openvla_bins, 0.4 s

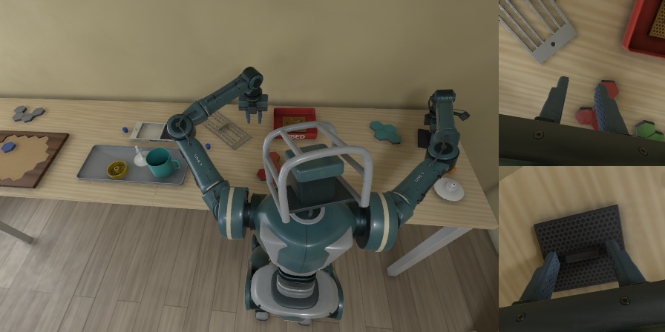R 804 -132 1176, 30 62 73, -33 78 -53, 60. L 20 -190 1105, 5 56 83, 99 5 -10, 34. Base. Camera 954, -5 -58 -81

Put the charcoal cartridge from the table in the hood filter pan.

128 129 129 129 128 128 46 128 128 128 128 128 128 79 128 128 128
